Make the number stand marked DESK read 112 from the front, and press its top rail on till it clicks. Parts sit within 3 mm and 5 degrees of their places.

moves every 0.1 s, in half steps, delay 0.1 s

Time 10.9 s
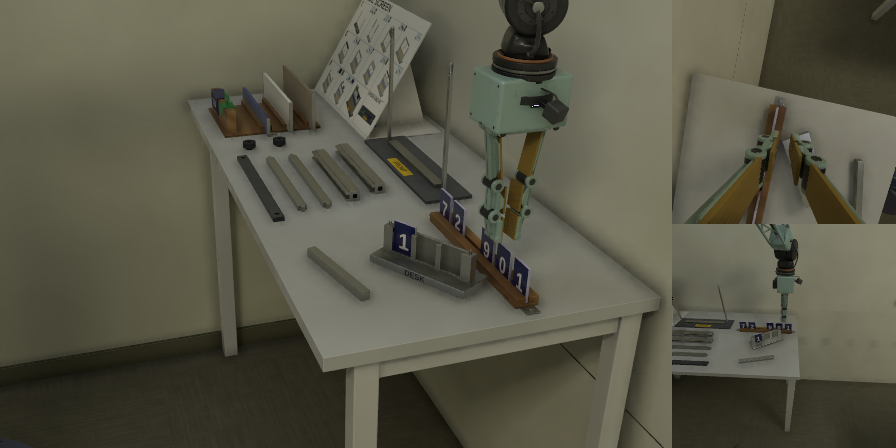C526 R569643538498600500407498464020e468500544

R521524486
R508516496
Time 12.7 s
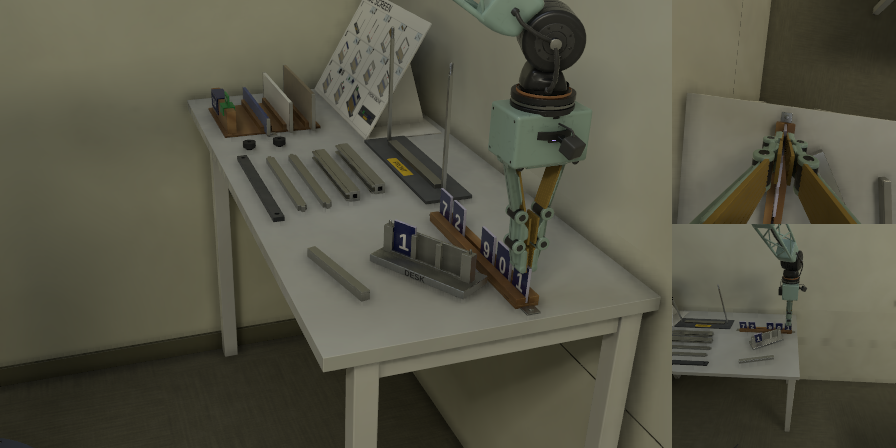C526 R575653534500600500405500469004e472511542

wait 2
R500480500
R500456500
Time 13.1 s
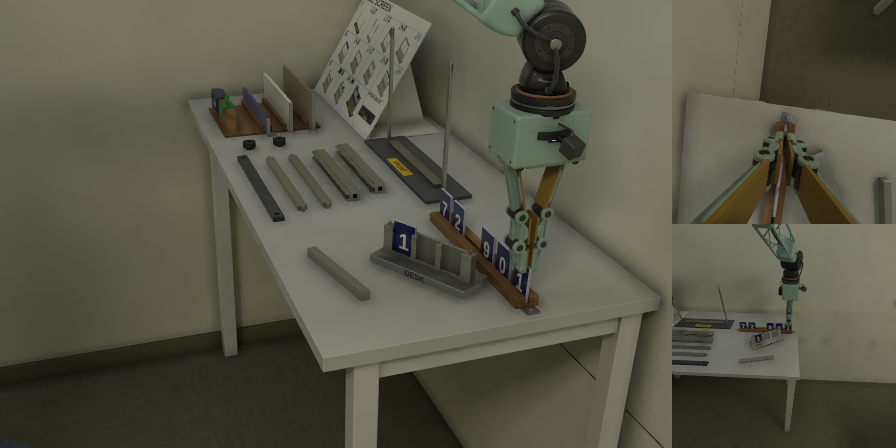C526 R575653534500600500405500469003e472511542

R497422500500494500500
R493408502499486502500
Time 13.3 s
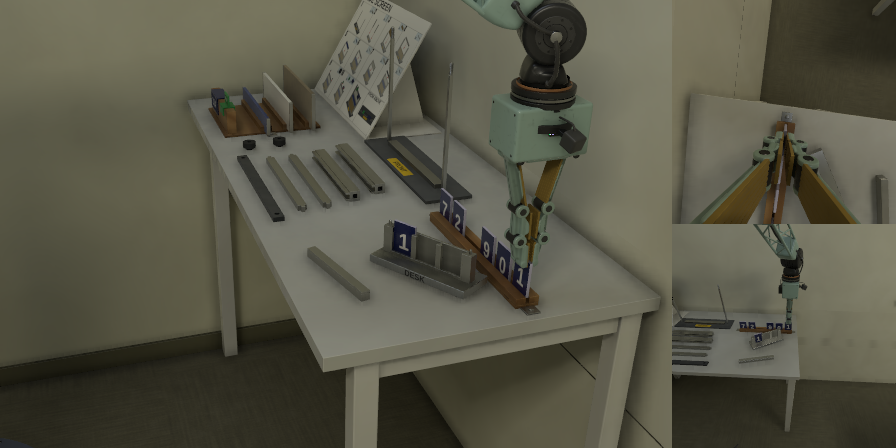C526 R575649534500600500405500469003e471508542

R472412516500478503500
R448432533500470503500
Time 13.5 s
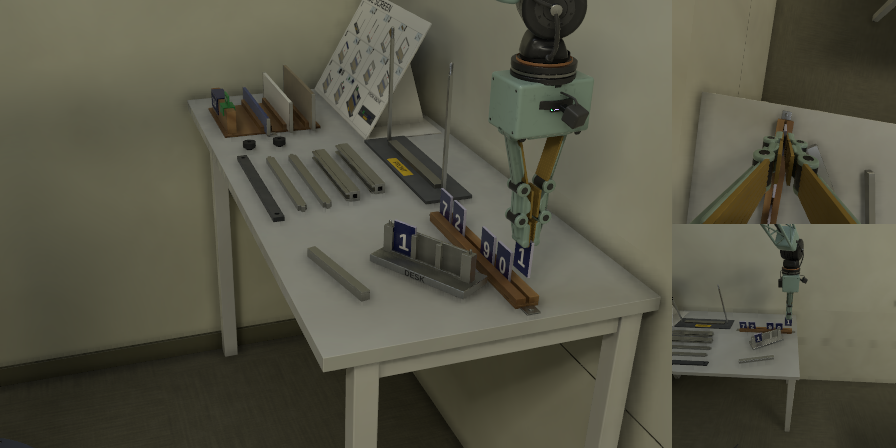C526 R574640534501600500406501465003e468501542

R427462546499464502500
R415484555499460502500
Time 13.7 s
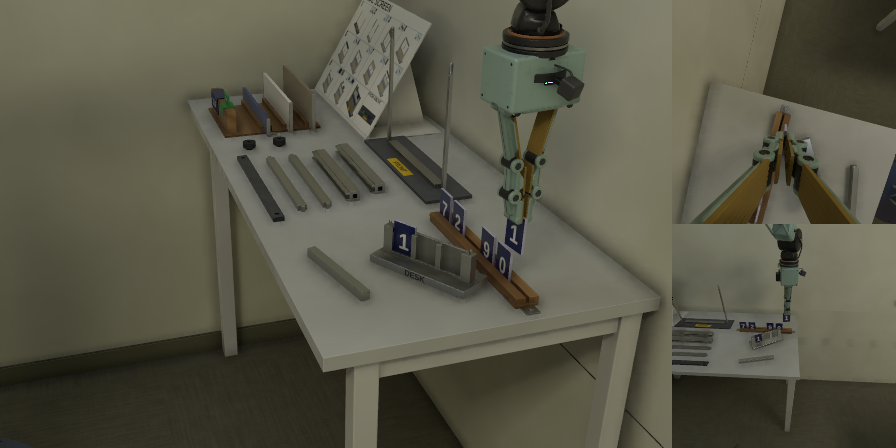C526 R569632537501600500411501455003e464492544

R409500555499462504500
R411502554501464506500
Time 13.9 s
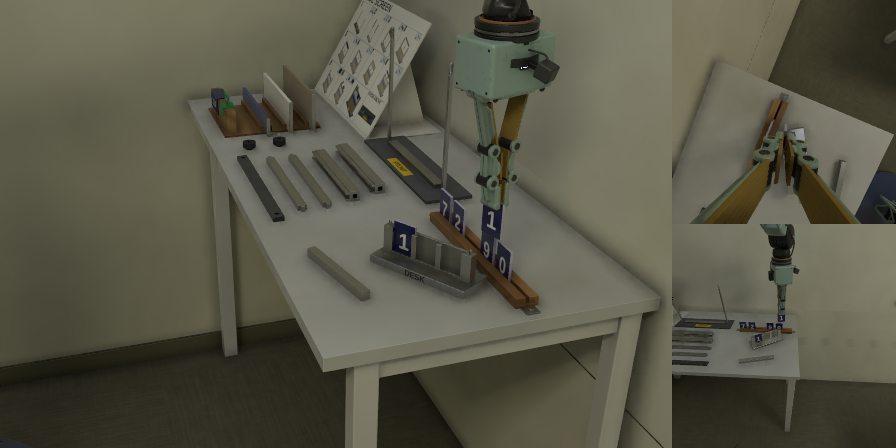C526 R560630543502600499418502443003e459481547

R419506550501470506500
R431514542501480506500
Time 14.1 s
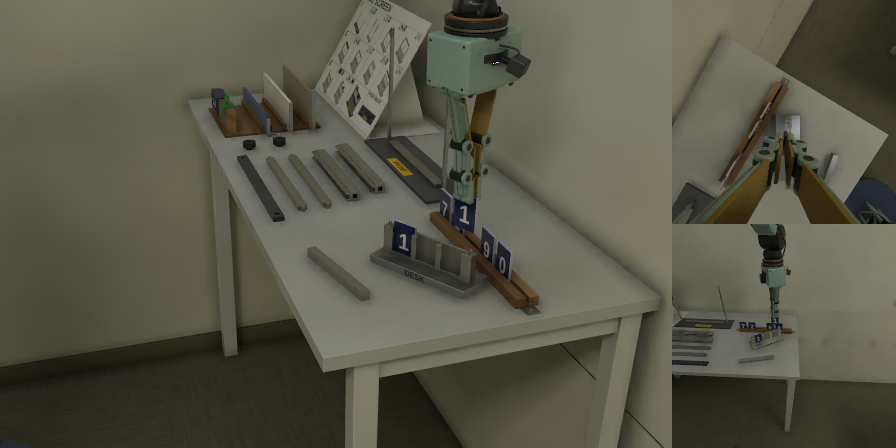C526 R551631549502600499426501432003e455474551

R456522526502490504500
R479524514502494504500
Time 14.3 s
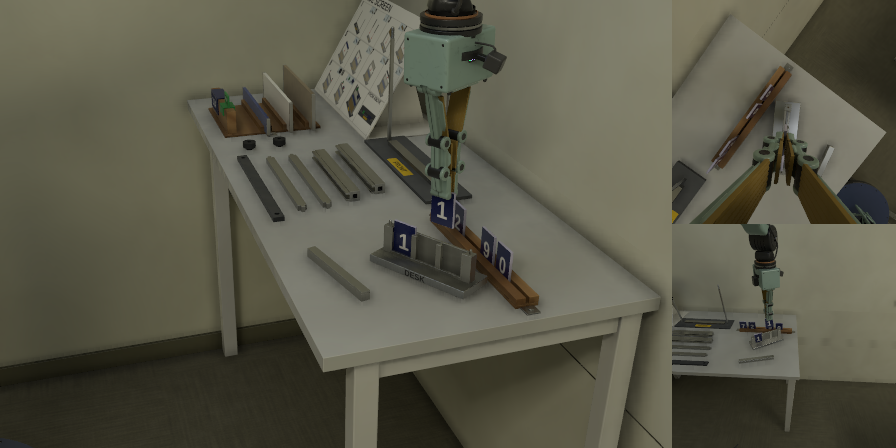C526 R543632553502600499432501427003e452470554

R495516503502498504500
hold
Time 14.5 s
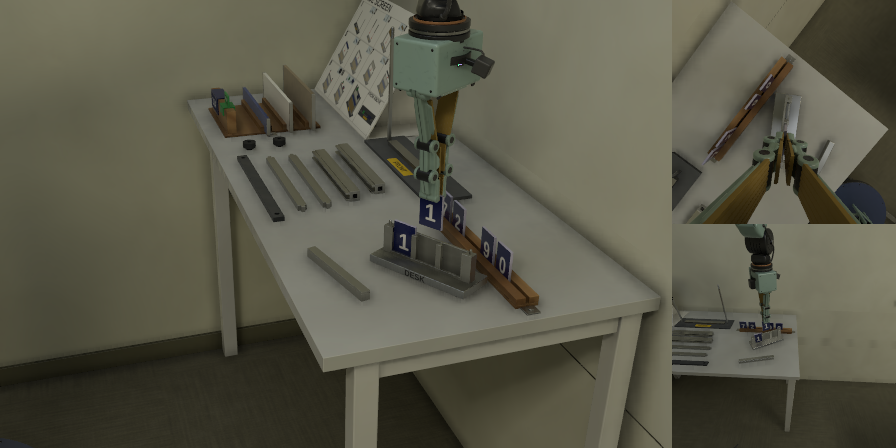C526 R541634555501600499434500425003e452470555

hold
hold
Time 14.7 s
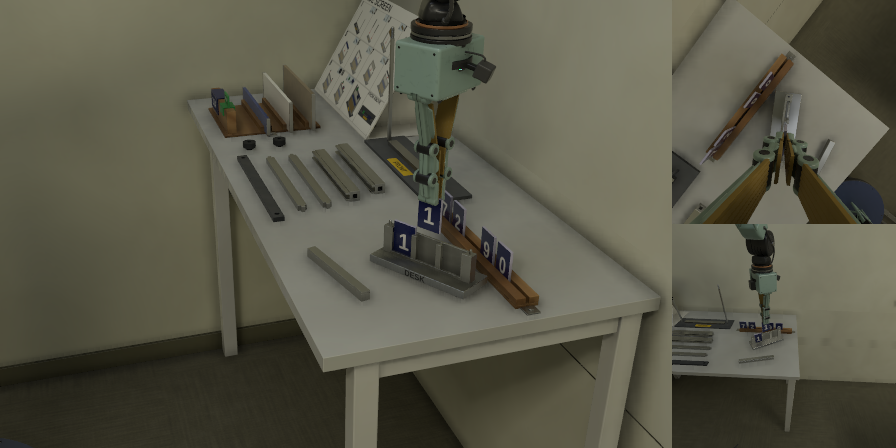C526 R540635555500600500434500425003e453471554

R500510500
R503518500
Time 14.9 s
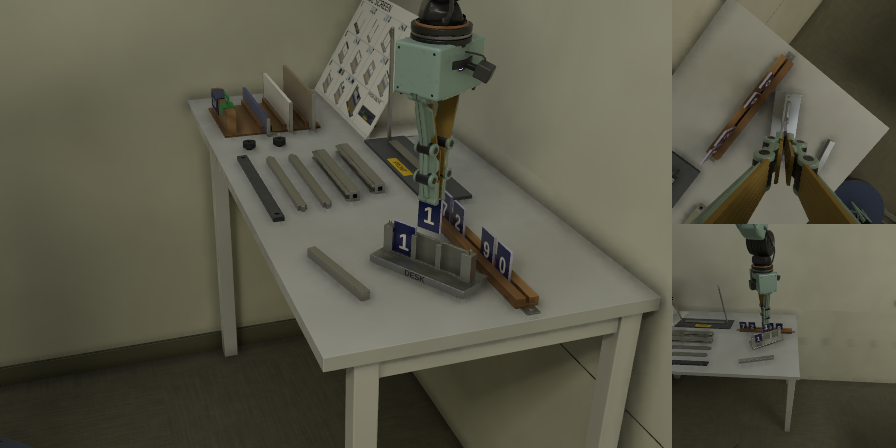C526 R540635555500600500434500425003e453471554

R503524500
R502522501
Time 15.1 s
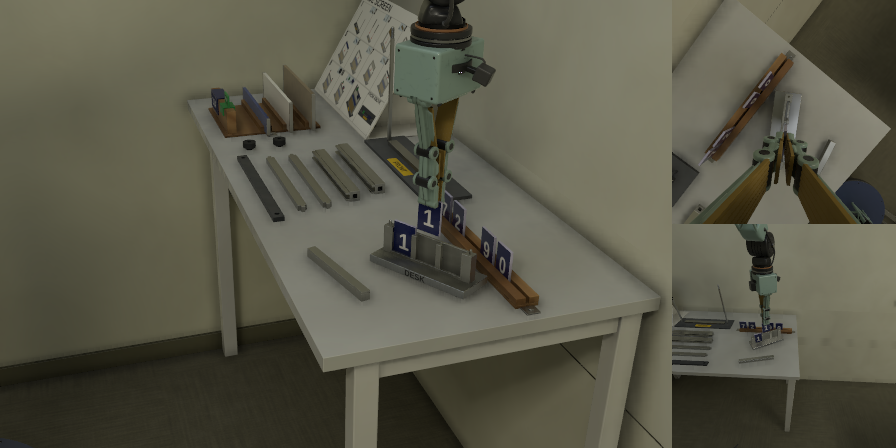C526 R541637555500600500434500425003e454472554

R500526500
R500534500
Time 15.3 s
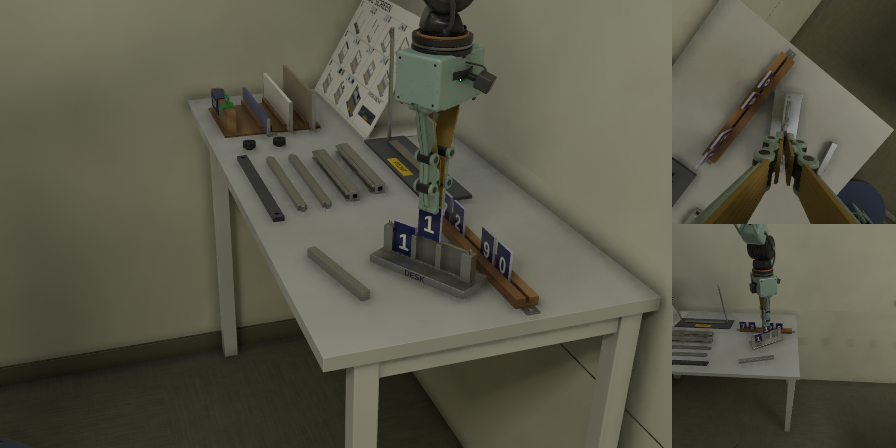C526 R541639555500600500434500425003e455474554

R500542500
R500544500
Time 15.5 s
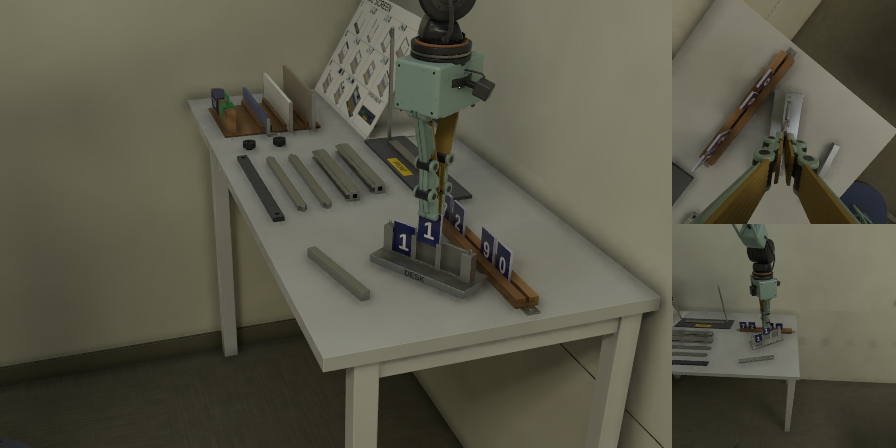C526 R541643555500600500434500425003e456475554

R501538498
R498528499
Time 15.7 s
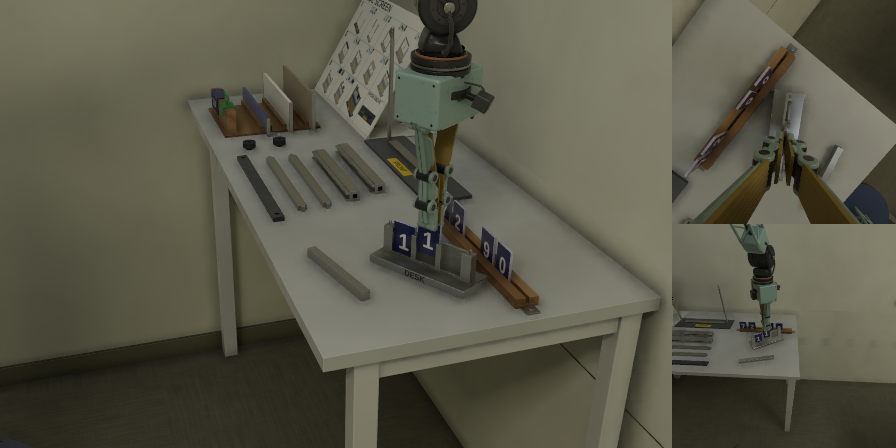C526 R541647555500600500434500425003e458479554

R500514500
R500504500
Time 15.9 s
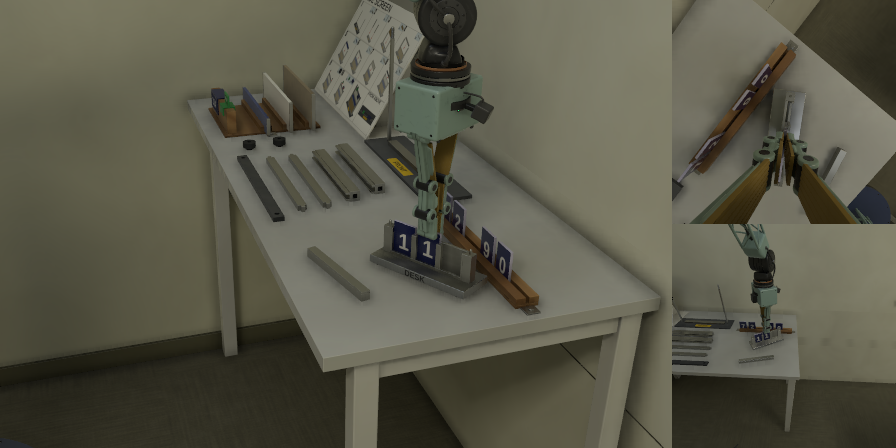C526 R541651555500600500434500425003e459481554

hold
hold
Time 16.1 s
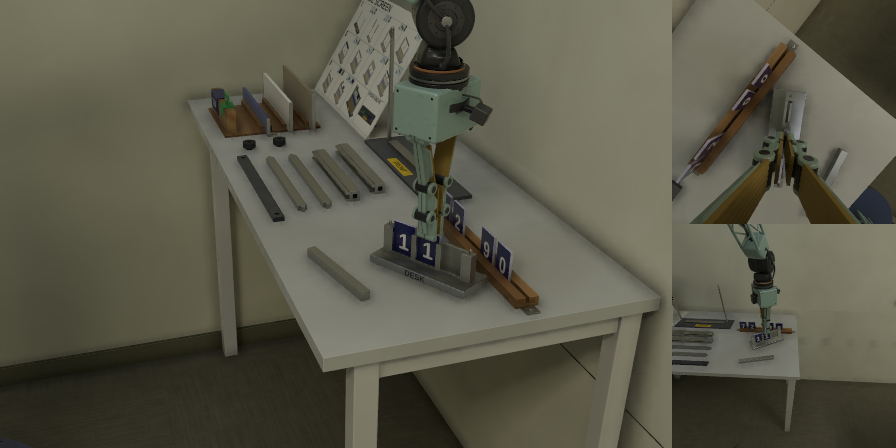C526 R541651555500600500434500425003e459481554

R500502500500500500514
hold
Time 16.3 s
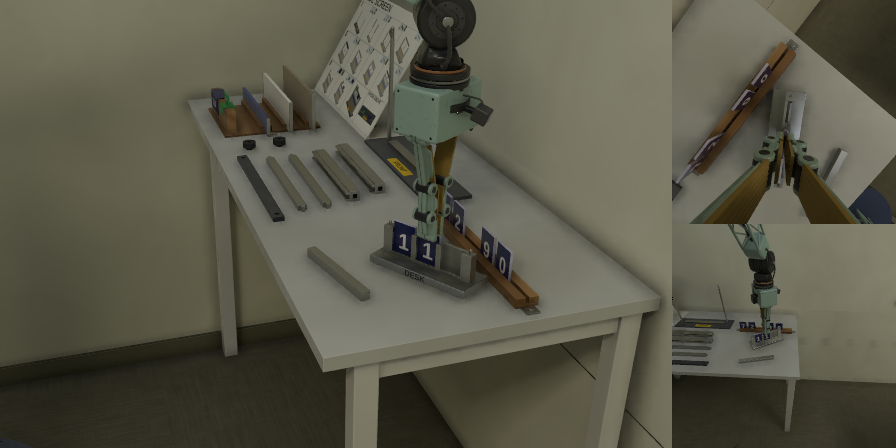C526 R541651555500600500434500425003e459481554

hold
hold
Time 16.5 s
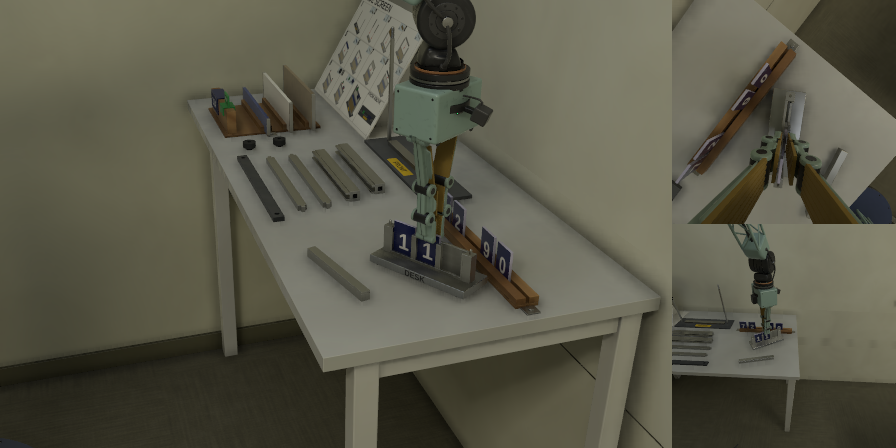C526 R541651555500600500434500425016e459481554

hold
hold
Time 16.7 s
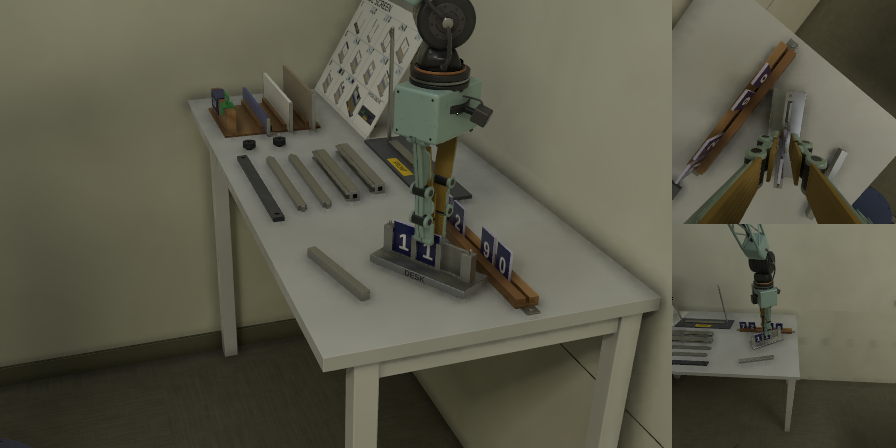C526 R541651555500600500434500425020e459481554

hold
hold
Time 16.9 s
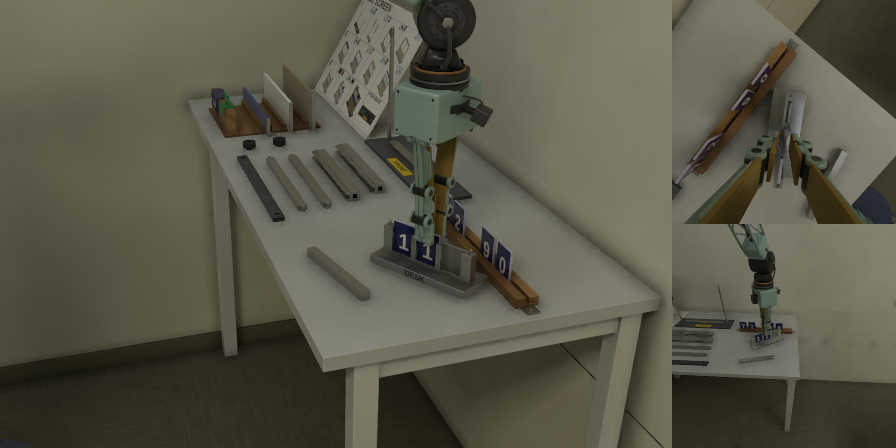C526 R541651555500600500434500425020e459481554

R500482500
R503466505
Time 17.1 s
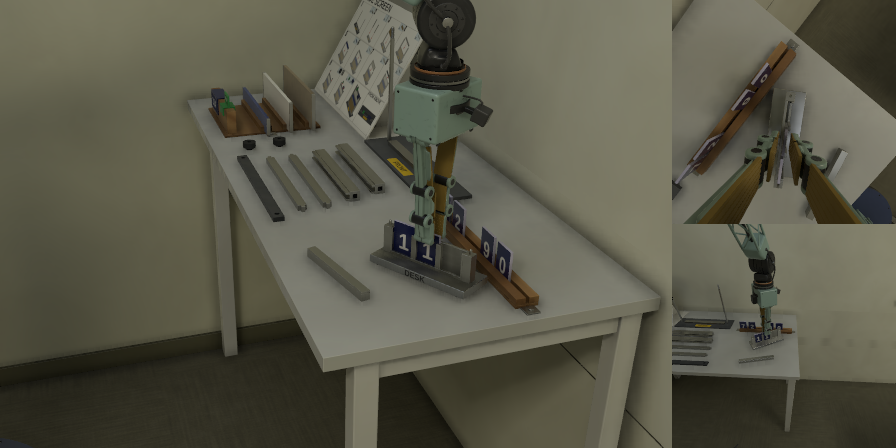C526 R541651555500600500434500425020e459481554

R515456530500510500500
R529464557500524500500
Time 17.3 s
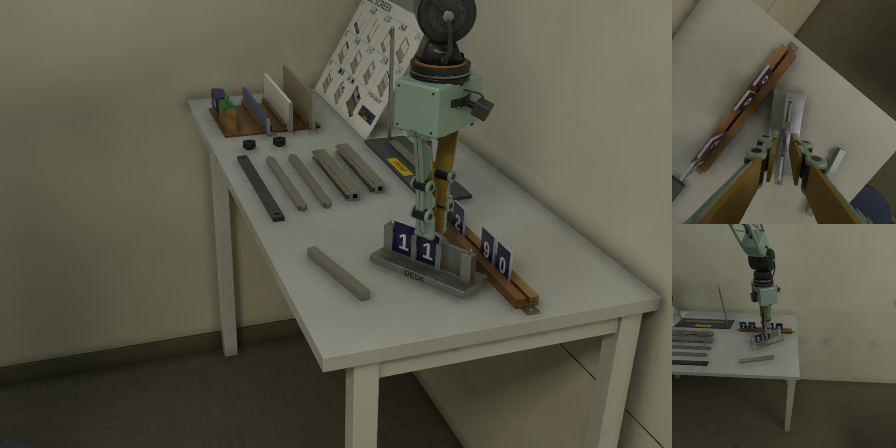C526 R541647555500600500434500425020e458479554

R539478575499536502500
R542492582499542502500
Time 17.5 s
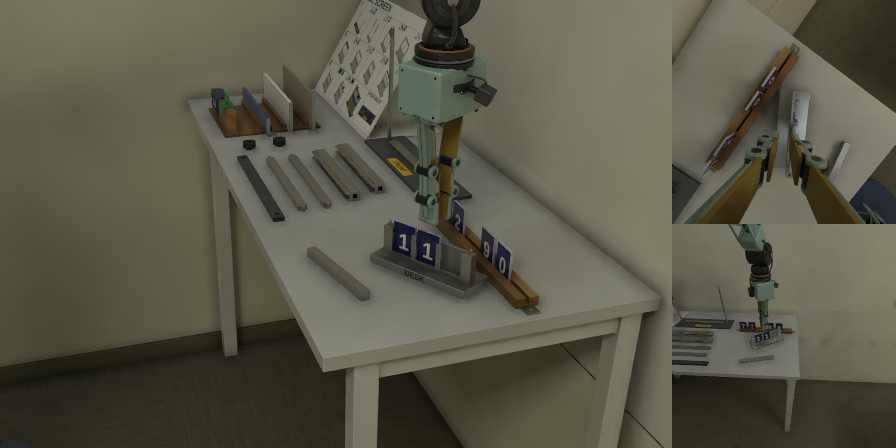C526 R544644561500600500428501431020e457478558

R545504585500546500500
R545508585501546498500
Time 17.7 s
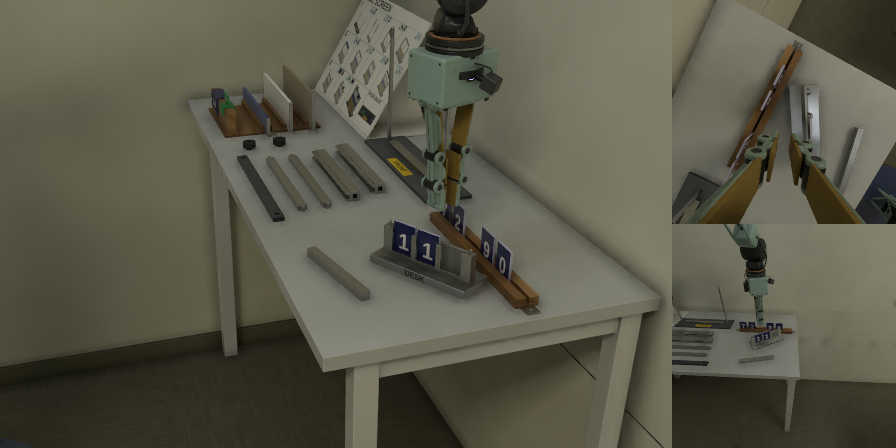C526 R548642569499600500418499442020e459481563

R539510575501536498500
R532518562501526498500
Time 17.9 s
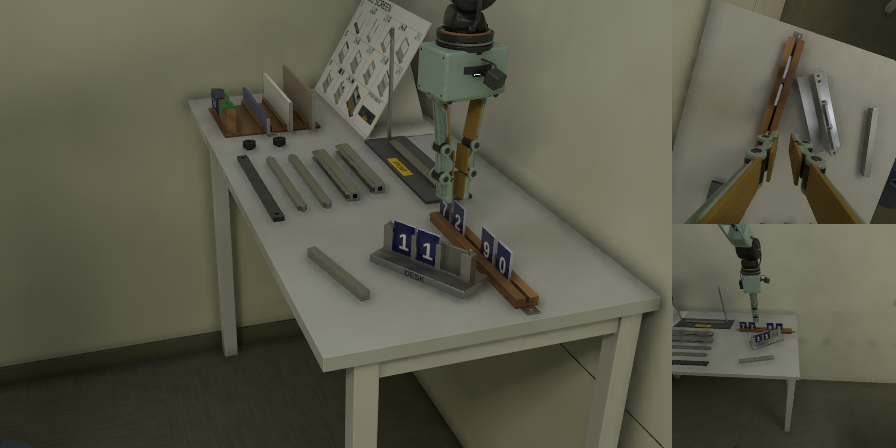C526 R553643578499600499410499457020e461486569

R520522539503514497500
R509522518503506497500
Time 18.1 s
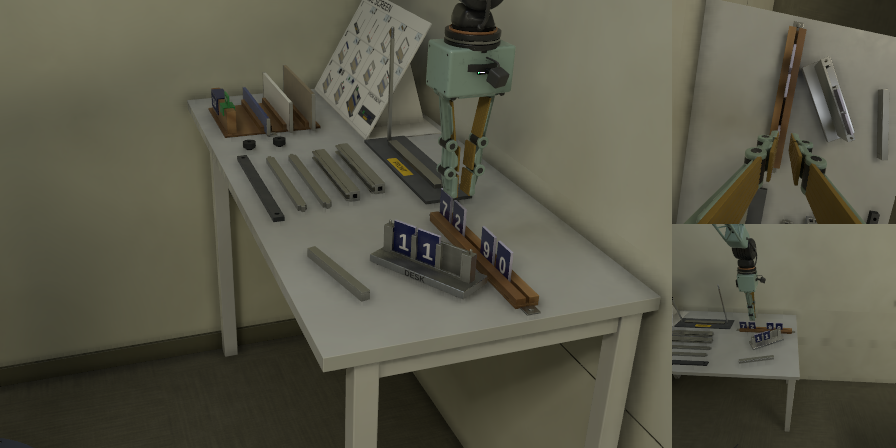C526 R556644585498600499406498467020e463490573

R503514503
hold
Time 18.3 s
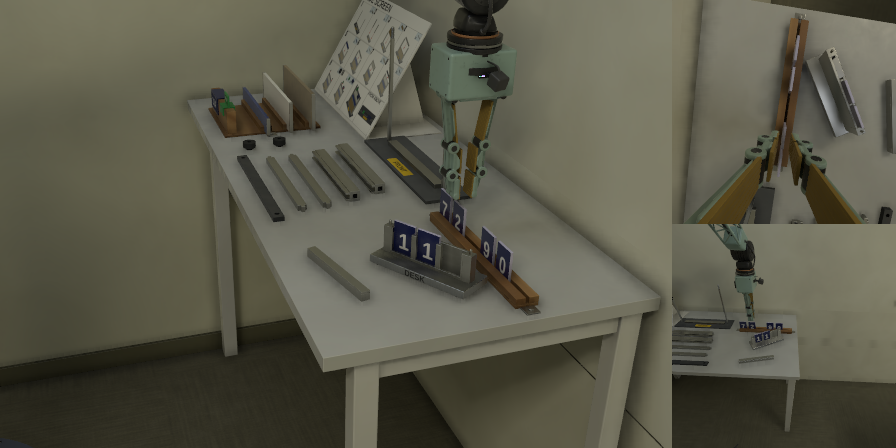C526 R557647587499600499405499469020e464493574

hold
hold
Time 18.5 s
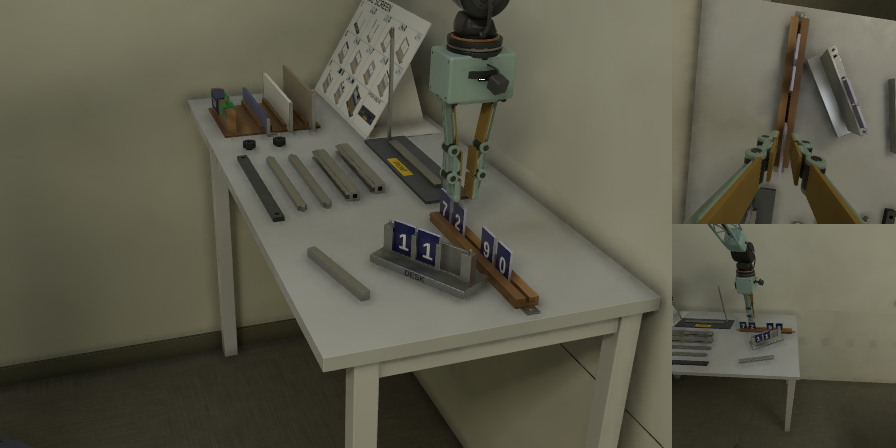C526 R558647587499600500405499469020e464493574

R497514500
R497530500
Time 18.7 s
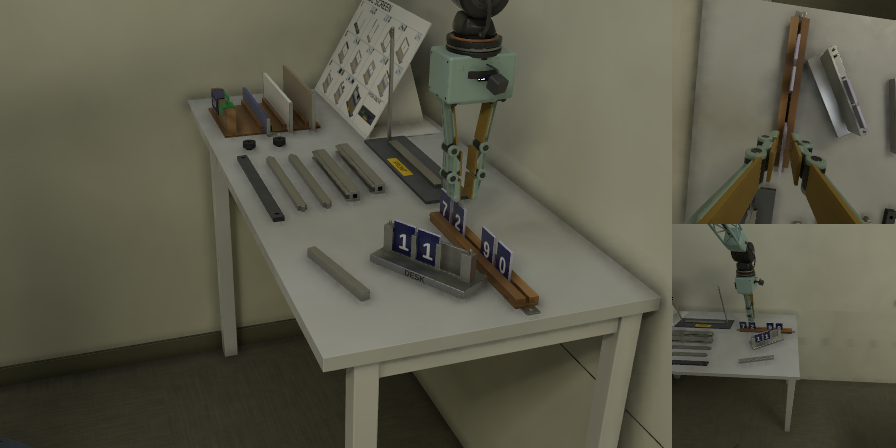C526 R558647587500600500405500469020e464493574

R500534500
R500524500
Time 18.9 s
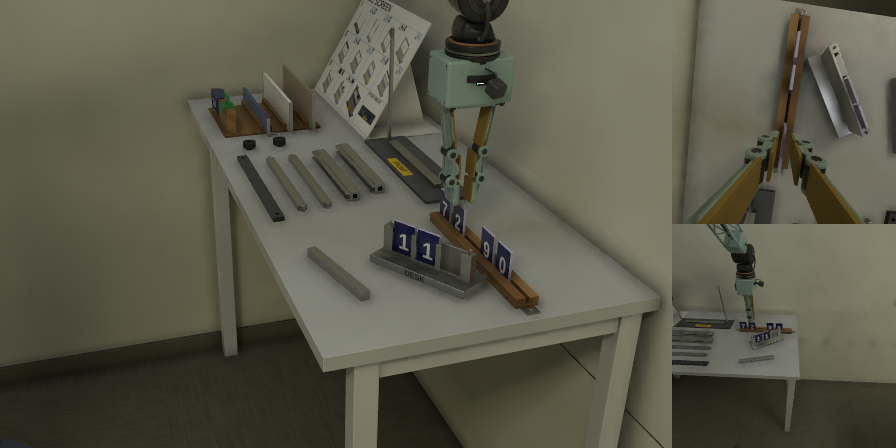C526 R557650587500600500405500469020e464494574

R500508500
R500502500
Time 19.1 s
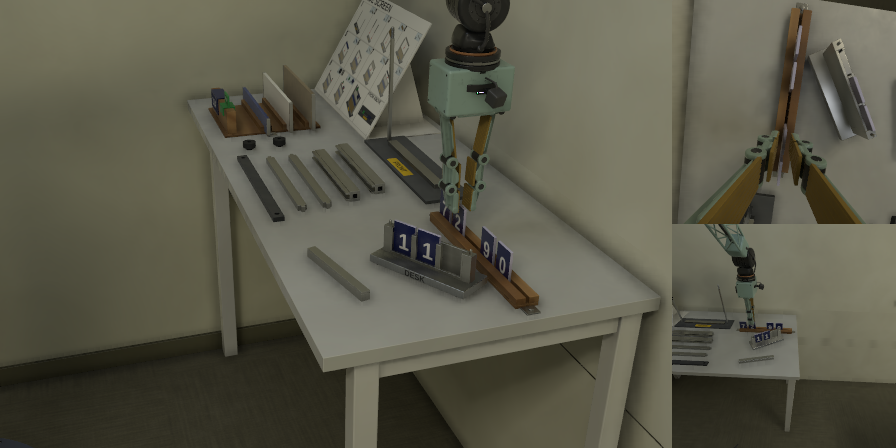C526 R557653587500600500405500469020e465496574

hold
R500500500500500500480
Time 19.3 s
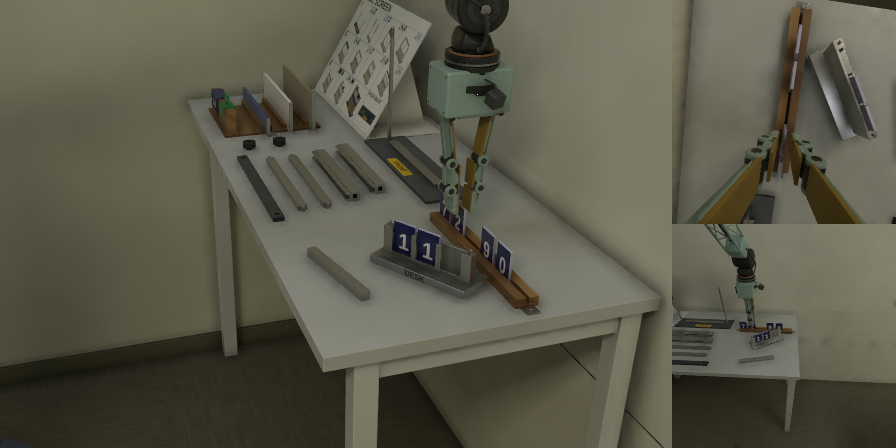C526 R557653587500600500405500469020e465496574

hold
hold
hold
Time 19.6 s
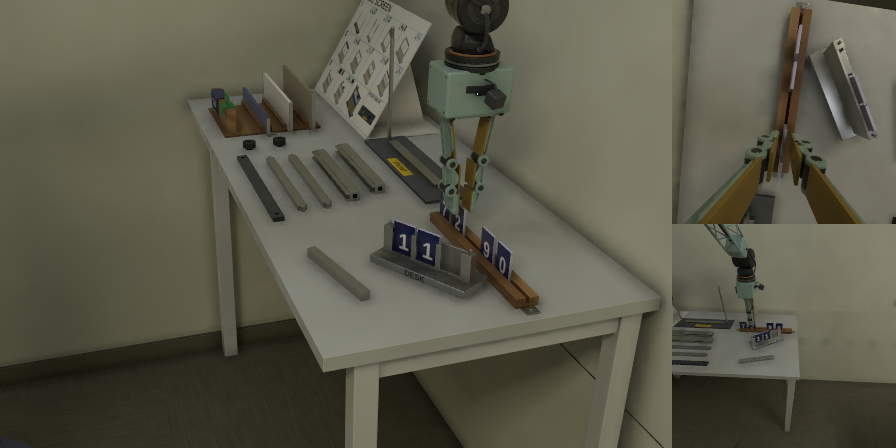C526 R557653587500600500405500469016e465496574

hold
hold
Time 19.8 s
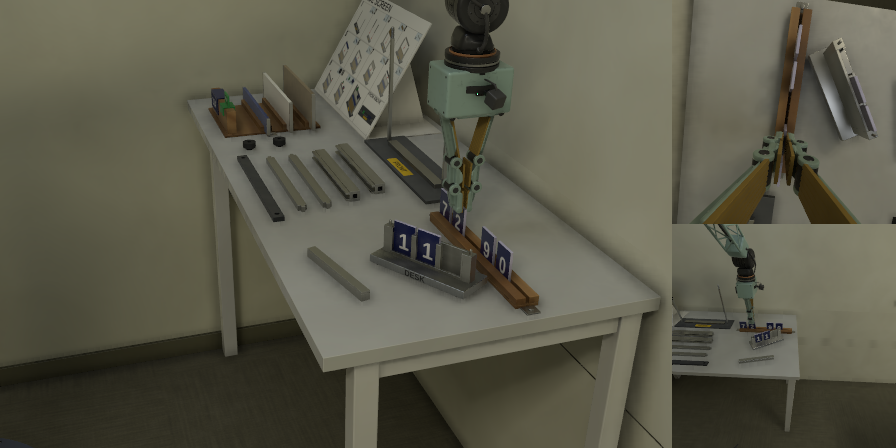C526 R557653587500600500405500469004e465496574

hold
hold
R500480500
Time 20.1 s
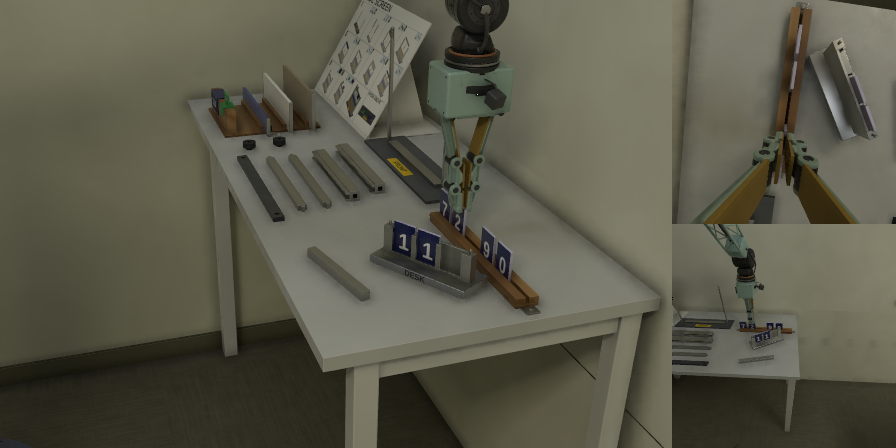C526 R557653587500600500405500469003e465496574

R500454500
R498422499500494500500
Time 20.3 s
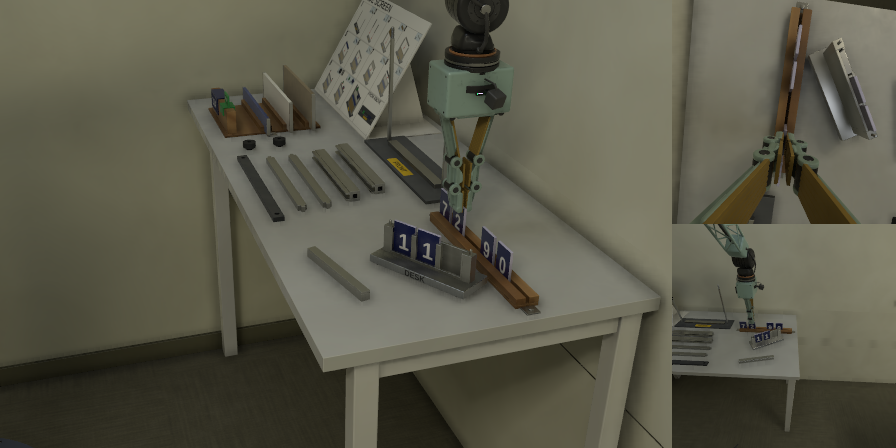C526 R557652587500600500405500469003e465495574

R498406493500486500500
R494412467499476502500
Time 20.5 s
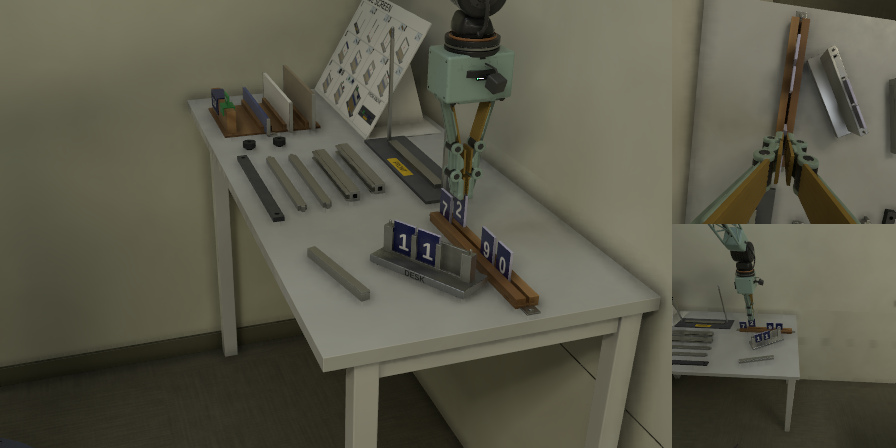C526 R557645587501600500405501468003e462490574

R487434436499470502500
R485468411500464503500
